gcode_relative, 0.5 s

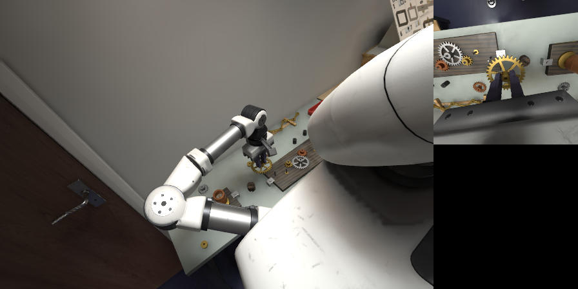R 545 -96 130, -1 0 -100, -5 100 0, 17. Base. Camera 148 202 746, 68 -26 -68, -56 -79 -26

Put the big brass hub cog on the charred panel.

G91 G1 X-23.7 Y-114.3 Z-0.6 A-0.2 B-0.1 C-1.2 S0.0
